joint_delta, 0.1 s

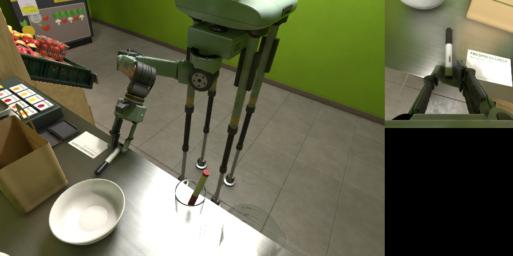R joints 77 86 -69 139 -106 84 42, 672 -38 26, 59 7 -80, 26 -96 10, 34. Torso joints 618. Camera 1001 444 580, -65 -40 -65, -57 82 7

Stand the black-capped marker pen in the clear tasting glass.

R500500500500500500500466
